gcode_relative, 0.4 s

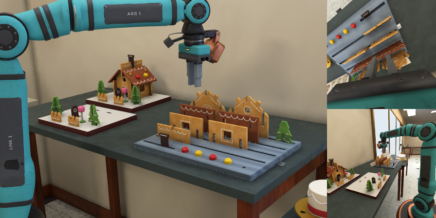R 615 -172 189, -1 1 -100, 7 100 1, 26. Camera -232 -1210 474, 55 79 -27, 81 -58 -4

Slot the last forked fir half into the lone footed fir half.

G91 G1 X26.7 Y-42.9 Z-2.0 A0.1 B0.2 C-16.7 S25.7
